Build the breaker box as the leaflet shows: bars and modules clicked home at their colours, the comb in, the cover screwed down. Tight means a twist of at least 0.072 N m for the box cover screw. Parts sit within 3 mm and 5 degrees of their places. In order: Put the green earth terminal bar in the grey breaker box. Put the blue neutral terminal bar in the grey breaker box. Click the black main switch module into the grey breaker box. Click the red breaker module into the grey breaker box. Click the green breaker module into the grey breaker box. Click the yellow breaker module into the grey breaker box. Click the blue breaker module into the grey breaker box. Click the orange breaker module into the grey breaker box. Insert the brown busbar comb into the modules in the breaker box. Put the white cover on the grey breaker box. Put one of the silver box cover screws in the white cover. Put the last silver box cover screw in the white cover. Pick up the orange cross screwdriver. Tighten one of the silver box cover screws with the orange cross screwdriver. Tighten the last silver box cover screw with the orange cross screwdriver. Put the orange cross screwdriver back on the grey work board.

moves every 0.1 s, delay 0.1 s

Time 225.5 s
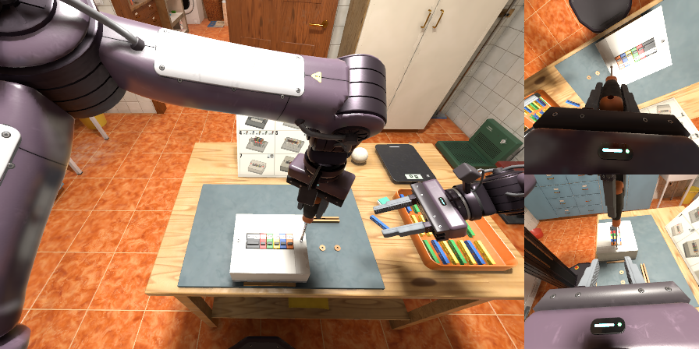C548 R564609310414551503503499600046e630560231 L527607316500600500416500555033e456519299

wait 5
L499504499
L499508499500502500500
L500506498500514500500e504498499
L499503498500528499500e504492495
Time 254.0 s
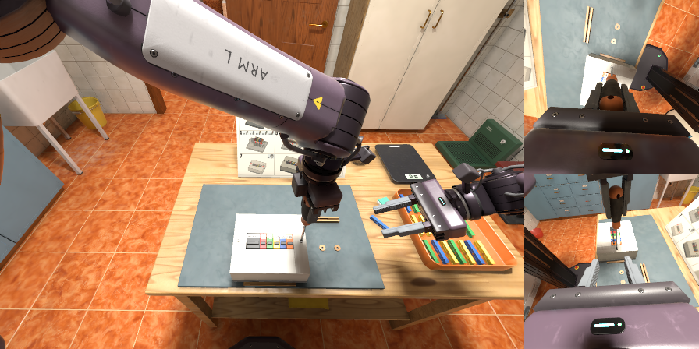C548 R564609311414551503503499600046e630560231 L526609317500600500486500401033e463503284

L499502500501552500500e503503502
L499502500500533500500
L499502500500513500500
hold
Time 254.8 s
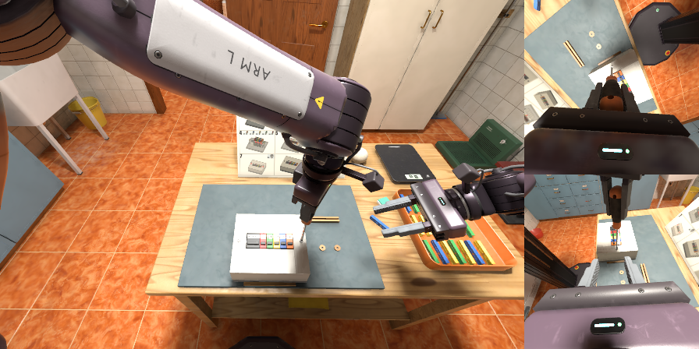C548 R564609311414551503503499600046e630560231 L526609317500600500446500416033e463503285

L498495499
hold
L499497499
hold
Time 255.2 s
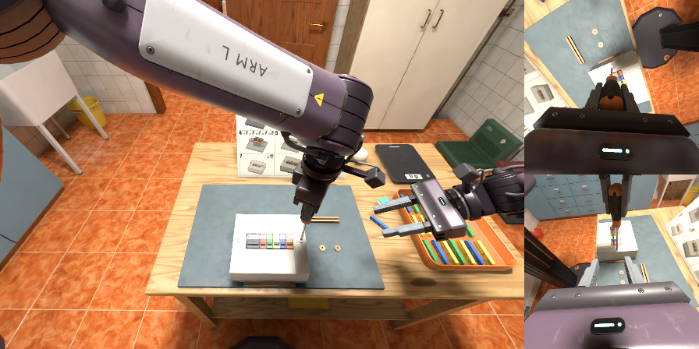C548 R563609310414551503503499600046e630560231 L526608317500600500450500413033e462502284

hold
hold
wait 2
L499495498
L499491498500498499500
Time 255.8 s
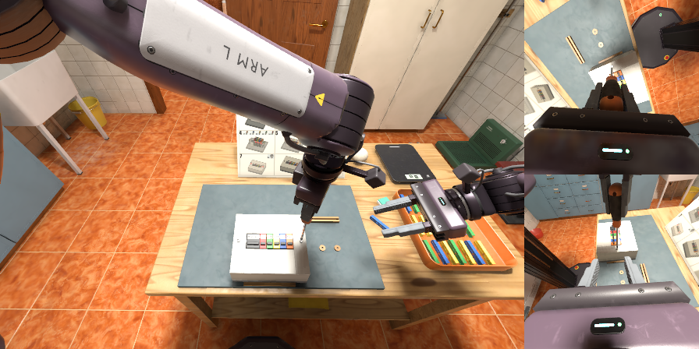C548 R564609310414551503503499600046e630560231 L526607316500600500450500413033e462502284

L498489498500493498500
L496490498499486497500
L495493499498476495500
R497499499 L494498498498468493500
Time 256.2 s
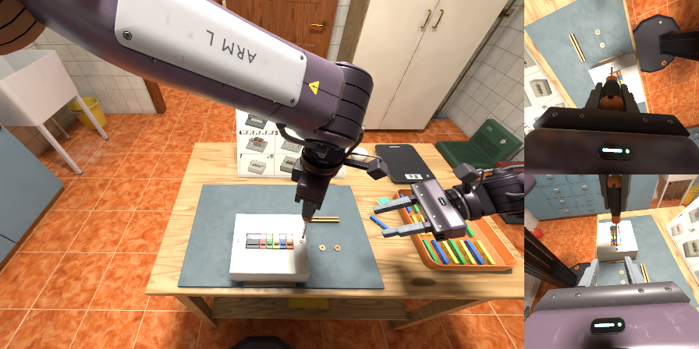C548 R563609310414551503503499600046e630560231 L525604316505600499470501405033e456502286

R490499499500500498500 L493501497497465493500
R481498499500500496500 L493502497495464492500
R467497499500500494500 L494502497494463492500
R455496500500500491500 L493501497493463492500
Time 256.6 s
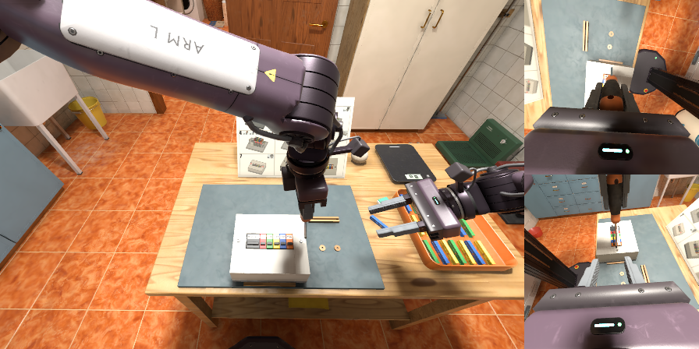C548 R555609311417556503503500600046e630558233 L523605315517599498525494403033e442508293

R449496500500500489500 L494501496492464492500
R447496499500500489500 L493501497491465493500e475515508
R448495499500500490500 L494501497490465493500e476515507
R452495500500500491500 L495501497489464492500e474519507
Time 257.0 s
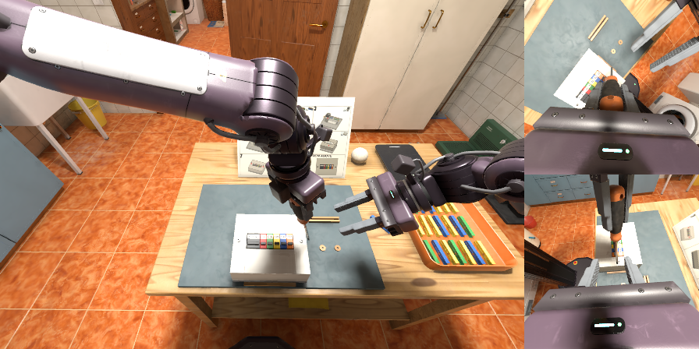C548 R536608311426567502502500600046e629549248 L521605315528596498565480427033e430515297

R463497500500500493500 L494502497488464492500e474520505
R475498499501500495500 L493501497486465492500
R488497498 L494500496485466493500
R496498498 L494501496485467493500
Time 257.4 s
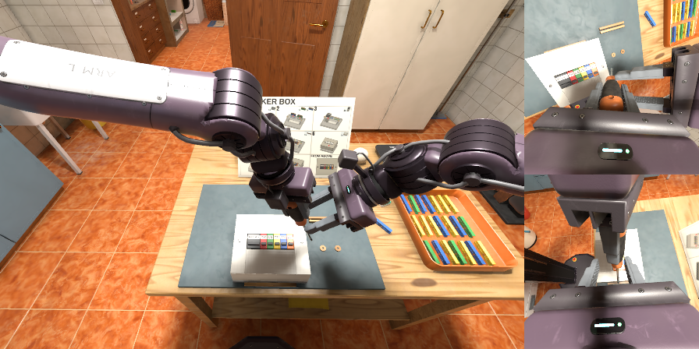C548 R522607311433574502502499600046e625543258 L519606314540592498589460477033e419524298

R500499499500500500500 L495501496484467493500
L494501497482467492500e477520497
L493501498481468492500
L492501497480468492500
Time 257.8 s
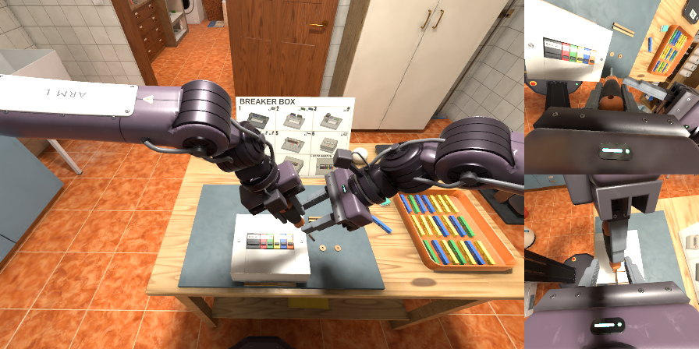C548 R522606311433574502502499600046e625543259 L517607313551586497581452533033e408533297

L492501498479468493500
L492501499478469493500
L494501497477471493500
L494501497477471493500e483518490
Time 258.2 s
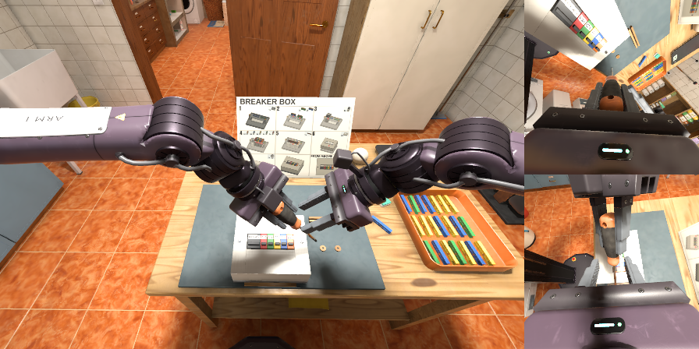C548 R522607311433574502502499600046e625543259 L514608312562579497549464580033e398543294

L494500497477472493500e484516489
L494500497477475493500e486516489
L495500497482482494500e488511490
L497500498489488496500e492507493
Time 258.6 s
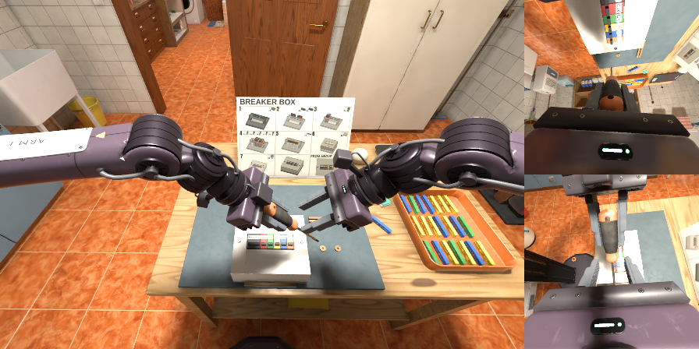C548 R522606311433574502502499600046e625543259 L512608311571571498508496600033e392549289

L498500499494494499500
hold
L500499499
hold
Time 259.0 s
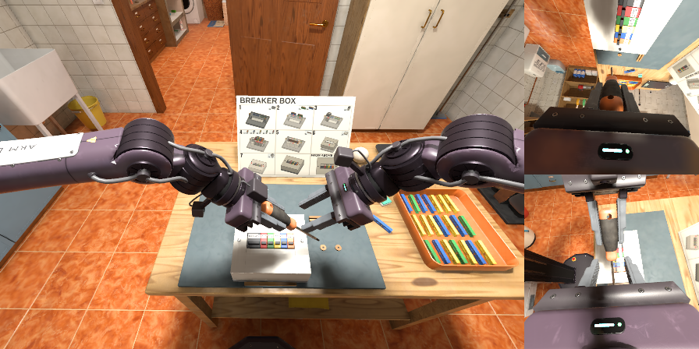C548 R522606311433574502502499600046e625542259 L511607311571570497502501600033e391549288

hold
hold
L500499499
hold
L500499499
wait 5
R497502499
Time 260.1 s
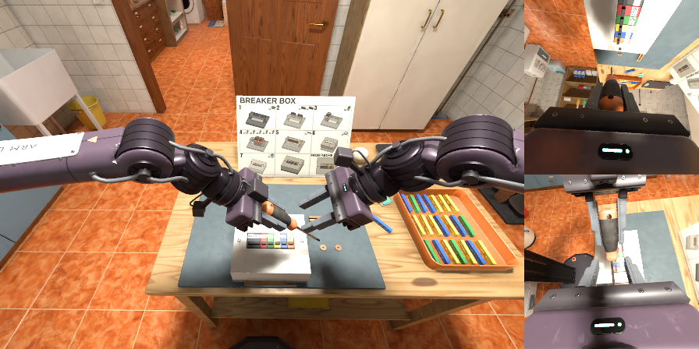C548 R522606311433574502502499600046e625542259 L512607311571570498503501600033e391549288

R495504499
R492508498
R489512498
R487514499
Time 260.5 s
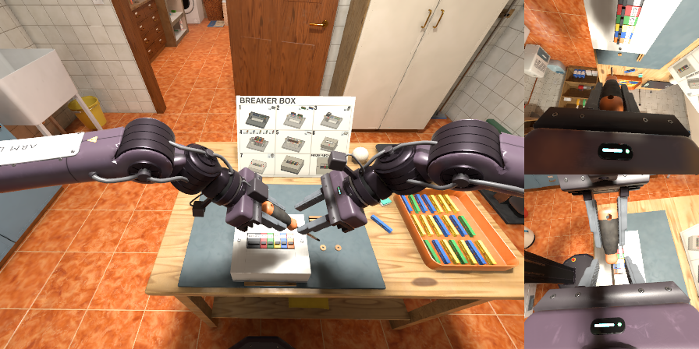C548 R518610311433574502502499600046e624542262 L512607311571570498503501600033e391549288

R488512499
R491509499
R495506498500500499500
R497502498 L500499498
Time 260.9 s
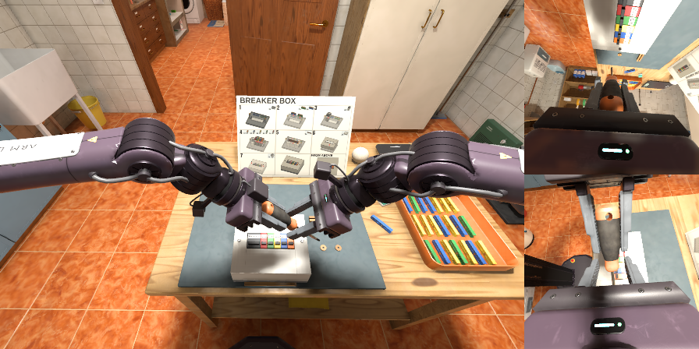C548 R515614311433575502502500600046e622543267 L512607311571570497503501600033e391549288

R499500499500500500500
R500499499
R500499499500500500460
R499499499500500500460
R499499499500500500460
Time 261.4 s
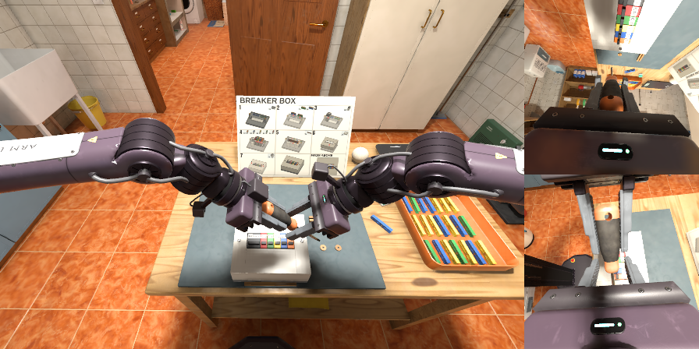C548 R515614311433575502502500600046e621543267 L512607311571570498503501600033e391549288

hold
hold
R500500499500500500464
hold
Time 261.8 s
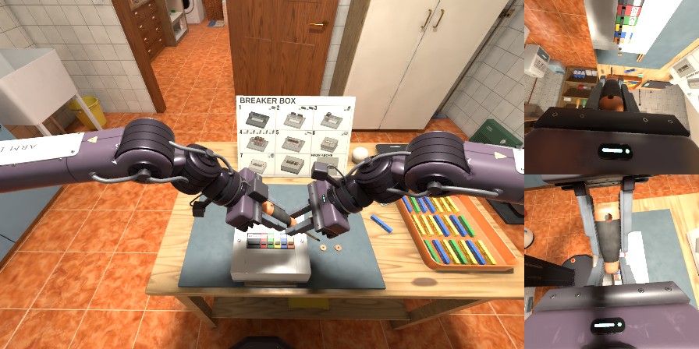C548 R515614311433574501502500600026e621543267 L512607311571570498502501600033e391549288

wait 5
L500499499500500499520
hold
L499499499
hold
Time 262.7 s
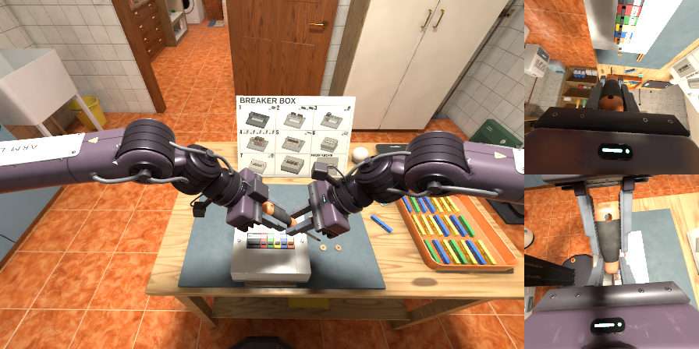C548 R515614311434575501502500600026e621542267 L512607311572570498502501600034e391549288

hold
hold
hold
hold
L496496499
